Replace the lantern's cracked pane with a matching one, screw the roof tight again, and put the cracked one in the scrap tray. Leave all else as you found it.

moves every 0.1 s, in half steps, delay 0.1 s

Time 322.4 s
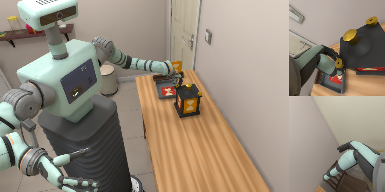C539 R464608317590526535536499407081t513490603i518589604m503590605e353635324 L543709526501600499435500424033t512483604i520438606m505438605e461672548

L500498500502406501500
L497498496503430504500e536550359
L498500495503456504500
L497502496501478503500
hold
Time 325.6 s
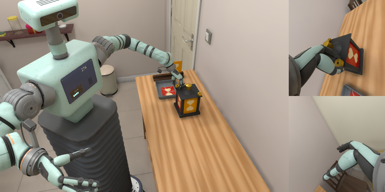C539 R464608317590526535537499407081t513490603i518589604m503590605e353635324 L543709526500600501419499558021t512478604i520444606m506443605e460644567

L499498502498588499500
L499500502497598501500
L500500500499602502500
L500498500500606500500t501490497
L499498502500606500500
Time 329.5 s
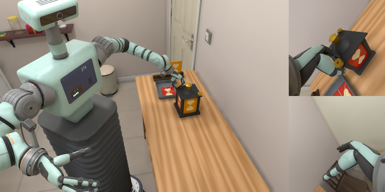C539 R464607318590526535537499407081t513490603i518589604m503590605e353635324 L543709526499600499400499498033t513483604i520438605m505438605e457652564

L502496501503402499500
L501498498502400501500
L501498498502400501500
L500498500502402501500
L499500497501418503500
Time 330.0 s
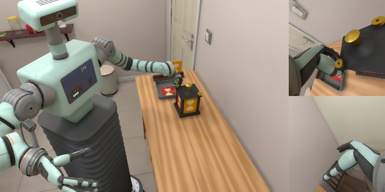C539 R464608317590526535536499407081t513490603i518589604m503590605e353635324 L543709526501600499443500418033t513483604i520438605m505437605e464676543

L497500496501444503500
L496500498504470502500
L498500499502488501500
hold
hold
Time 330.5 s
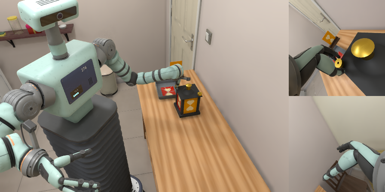C539 R464608317590526535536499407081t513490603i518589604m503590605e353635324 L543709526501600500486500401033t513484604i520438605m505437605e470686521

hold
Lt500494500i500505500m500505500
hold
Li500505500m500505500
Lt500499500i499501500m500501500
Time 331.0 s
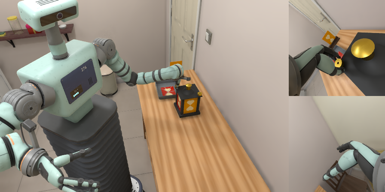C539 R464608317590526535537499407081t513490603i518589604m503590605e353635324 L543709526501600500486500401026t513480604i520441605m505441605e470686521

Lt501494499i499503499m500502499
Lt501489497i499505498m500505498
Lt501487497i499506499m500506498
Lt501487497m500506498
L499496502500516500500i499506499
L499496502500546500500
L498498504499572502500
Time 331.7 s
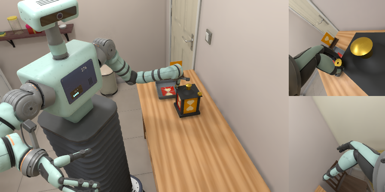C539 R464608317590526535537499407081t513490603i518589604m503590605e353635324 L543709526501600500476500403022t513477604i520444605m505443605e469686523

L498498504499588502500
L498498504499598502500
L498498504499602502500
L499498502497604501500
L499498502498604499500t499487496
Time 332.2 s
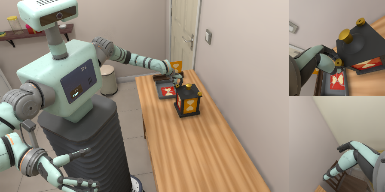C539 R464608317590526535537499407081t513490603i518589604m503590605e353635324 L543709526499600501410500456022t514478605i520444605m506443605e460666554

L499498502498598499500
L499498502497590501500
L499498502497578501500
L499498502498566499500
L499498502500560500500e528456503
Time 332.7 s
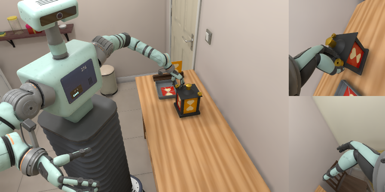C539 R464608318590526535537499407081t513490603i518589604m503590605e353635324 L543709526500600500408499538021t513477604i520444605m506442605e460642567

L501498503500560500500
L501498503500566500500
L501498503497580501500
L502498501497592501500
L502498501498598499500
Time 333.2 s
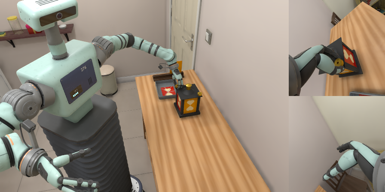C539 R464608317590526535537499407081t513490603i518589604m503590605e353635324 L543709526500600500451500587021t513477604i520443605m506442605e466642565

L500498500500602500500
L500498500499604502500
L500498500499588502500
L501496498502560501500
L500496500503532499500
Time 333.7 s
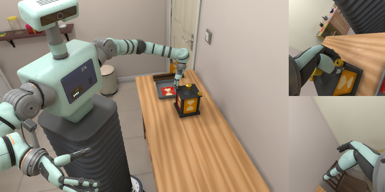C539 R464608317590526535537499407081t513490603i518589604m503590605e353635324 L543709526500600499535501594021t513477604i520443605m506442605e483648553

L498496499500512500500
L498498499500504500500
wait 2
Lt499494499i500503499m500503499
Lt500499500i500500501m500501500
Lt500501500i500499500m500499500
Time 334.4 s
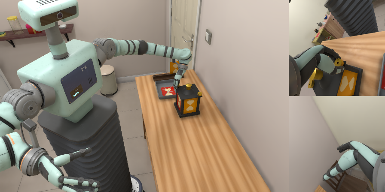C539 R464608317590526535537499407081t513490603i518589604m503590605e353635324 L543709526500600500544500590022t513478604i520443605m506442605e486648550

Lt500501500i500498500m500498500
Lt500502500i500498500m500497500
Lt500502500i500497500m500497500
Lt500503500i500497500
Lt500503500i500497500
Lt500503500
Lm500499500
L497496501500478500500
L497496501500438500500
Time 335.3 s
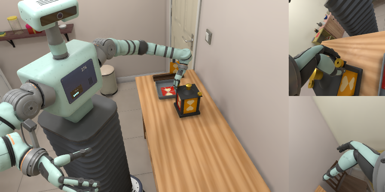C539 R464608317590526535537499407081t513490603i518589604m503590605e353635324 L543709526500600500544500590033t513483604i520438606m506438605e486648550

L497496501500410500500
L497496501500404500500
L497496501499402497500
L497496501499402497500
L500496500501408498500
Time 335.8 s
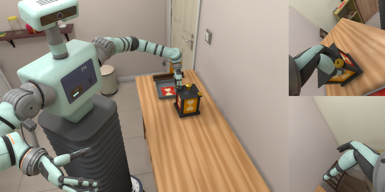C539 R464607318590526535537499407081t513490603i518589604m503590605e353635324 L543709526500600501469499595033t513483604i520438606m506437605e470645562

L501498498501418498500
L501498498499430497500
L499498497498440499500
L497498496498442499500e482512505
L498496499498436499500
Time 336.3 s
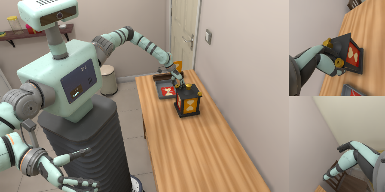C539 R464608317590526535537499407081t513490603i518589604m503590605e353635324 L543709526500600501413499549033t513483604i520438606m506437605e466631568

L501496503501426498500
L501496503501414498500
L502496501501406498500
L503496499501402498500
L503498499502402501500
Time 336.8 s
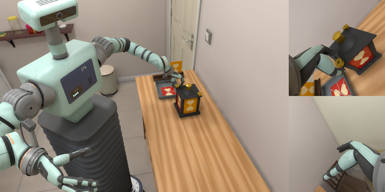C539 R464607318590526535536499407081t513490603i518589604m503590605e353635324 L543709527500600499403500477033t513483604i520438606m506437605e460651563

L501498498502402501500
L500498500502402501500
L500498500502402501500
L499498497502418501500e529584374
L500498496502446501500e518562386
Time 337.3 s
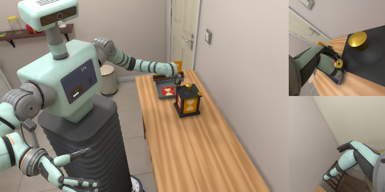C539 R464608317590526535536499407081t513490603i518589604m503590605e353635324 L543709527501600499461500408034t513484604i520438606m506437605e468675541

L497500496501470503500
L496502498501488503500
hold
hold
hold
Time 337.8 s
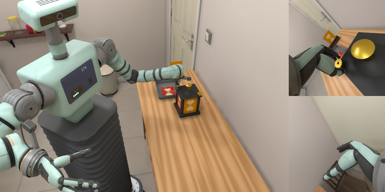C539 R464608317590526535537499407081t513490603i518589604m503590605e353635324 L543709526500600500488500401034t513484604i520438606m506437605e471684525

Lt500495500i500506499m500505500
hold
Lt500495500i500506500m500505500
Lt499500500i500499500m499500500
Lt500496499i500501500m500501500
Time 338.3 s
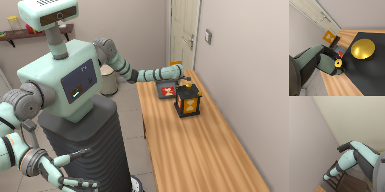C539 R464608317590526535537499407081t513490603i518589604m503590605e353635324 L543709526500600500488500401025t513480605i520443605m506442605e471684525

Lt501491498i499503499m500503499
Lt501487497i499506499m500505498
hold
L498496504500516500500t501487497i499506499m500506499e490496520
L498496504500546500500m500506499
L498498504500574500500i500507498
L498498504500592500500
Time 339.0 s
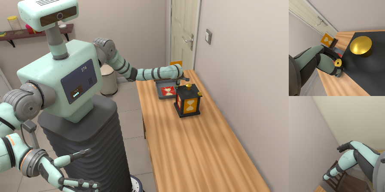C539 R464608317590526535537499407081t513490603i518589604m503590605e353635324 L543709526500600501472500404022t513478604i519444605m505444605e469682532

L498498504497600501500
L499498502497604501500
L499498502497606501500
L499498502499606502500
L498498499498598499500
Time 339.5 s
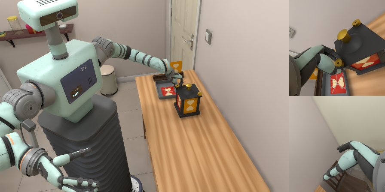C539 R464608317590526535537499407081t513490603i518589604m503590605e353635324 L543709526500600500406500466021t514478604i521444605m505444605e460657561

L498498499498586499500
L497498501497576501500
L497498501497566501500e537422507
L499498502500560500500e530452499
L501498503500560500500
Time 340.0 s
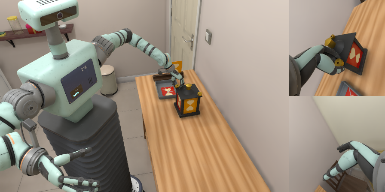C539 R464607318590526535537499407081t513490603i518589604m503590605e353635324 L543709526500600500410500543021t513477604i521444605m505443605e464634568

L501498503500568500500
L499498502500582500500
L500498500499594502500
L500498500497600501500
L498498499498604499500
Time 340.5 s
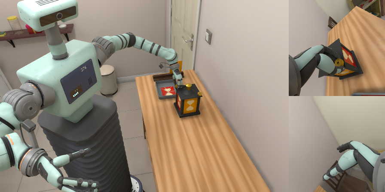C539 R464608317590526535537499407081t513490603i518589604m503590605e353635324 L543709526500600501460499592021t514477604i521444605m505443605e469642563

L498498499500604500500
L500498500502588501500
L498498499502560501500
L497496501502532501500
Lt499488497m500505498
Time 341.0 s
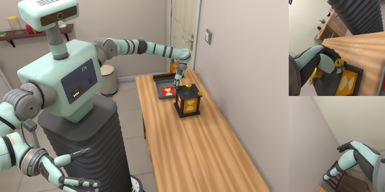C539 R465608317590526535537499407081t513490603i518589604m503590605e353635324 L543709526500600499541501591021t514478604i521444605m505444605e486648551

L497498501
hold
hold
hold
Lt500491498i499505499m500504499
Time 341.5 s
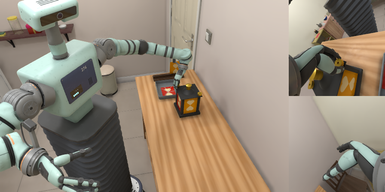C539 R464608317590526535537499407081t513490603i518589604m503590605e353635324 L543709526500600499546501589021t513477604i521444605m505443605e487648550

Lt500497500i500502500m500501500
Lt500501500i500499500m500499500
Lt500501500i500499500m500499500
Lt500502500i500498500m500498500
Lt500502500i500498500m500497500
Lt500504500i500496500m500495500
Li499496500m500497500
Lm500498500
hold
L498496499500494500500t500501500
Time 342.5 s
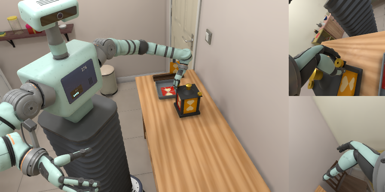C539 R464608317590526535537499407081t513490603i518589604m503590605e353635324 L543709526500600499546501589033t513483605i520438605m505438605e487648550

L498496499500460500500
L497498501501422498500
L496496503501404498500
L496496503500400500500
L497496501498400499500
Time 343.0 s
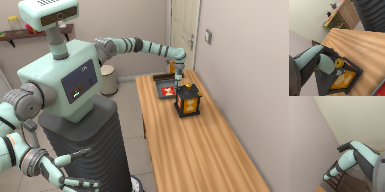C539 R465608317590526535537499407081t513490603i518589604m503590605e353635324 L543709526500600501498499600034t513484605i520437605m505437605e476646558

L500496500499404497500
L501498498501412498500e475434528
L501498498501420498500
L499498497499432497500
L498498495498442499500
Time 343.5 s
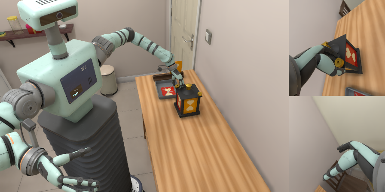C539 R464607318590526535536499407081t513490603i518589604m503590605e353635324 L543709527499600501422499563034t513484605i520437605m505437605e467631567

L497498496498440499500
L499496502498432499500
L500496504501418498500
L501498503503408499500
L502496501501402498500
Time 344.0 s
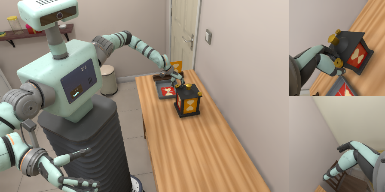C539 R464607318590526535537499407081t513490603i518589604m503590605e353635324 L542709526499600500400499503034t513484605i520438605m505437605e461641567

L503496499501400498500
L501498498502400501500
L501498498502402501500
L500498500502402501500
L500498500502406501500e533598376
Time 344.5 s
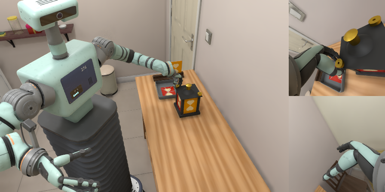C539 R464608317590526535536499407081t513490603i518589604m503590605e353635324 L543709526501600499439500421034t513484605i520438605m505437605e467666552

L499498497502430501500e522584375
L497500496501458503500
L496500498501480503500
hold
hold
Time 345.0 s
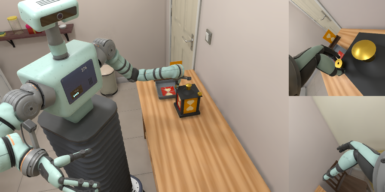C539 R464608317590526535536499407081t513490603i518589604m503590605e353635324 L543709526500600500490500400034t513484605i520438605m505437605e472683526

hold
hold
hold
Lt500494500i500505500m500505500
hold
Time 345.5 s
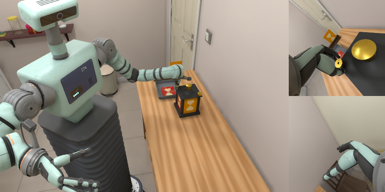C539 R464608317590526535537499407081t513490603i518589604m503590605e353635324 L543709526500600500490500400034t513484605i520438605m505437605e472683526

Li500505500m500505500
Li500501500m500501500
Lt500494498i499502499m500502499
Lt501489497i499505499m500504498
Lt501487497i499506499m500506498
Lt501488497
L499496502500516500500t501487497i499506499e490496515
L499496502500544500500m500506498
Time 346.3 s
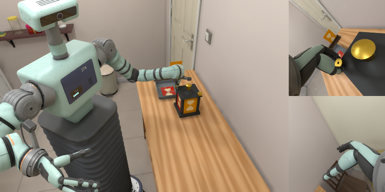C539 R464608317590526535537499407081t513490603i518589604m503590605e353635324 L543709526500600500490500400022t513478604i520443605m505443605e472683526

L498498504500572500500e473440614
L498498504500594500500i500506498
L499498502497604501500
L499498502497606501500
L499498502497606501500
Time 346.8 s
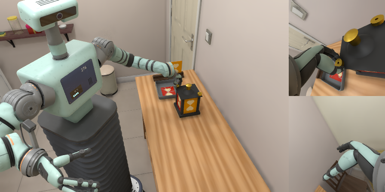C539 R464608317590526535537499407081t513490603i518589604m503590605e353635324 L543709526500600501428500431021t513478604i520444605m506444605e464666553

L500498500499606502500
L500498500498598499500
L498498499498588499500
L498498499497576501500
L498500499497564501500
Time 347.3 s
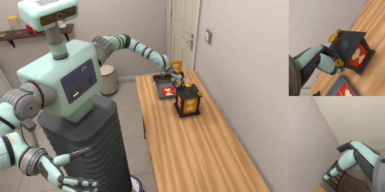C539 R464607318590526535537499407081t513490603i518589604m503590605e353635324 L543709526500600501402500518021t513477604i520444605m506443605e461641567

L498498499500558500500
L501498503502560501500
L501498503500570500500
L498498499497586501500
L497498501497598501500
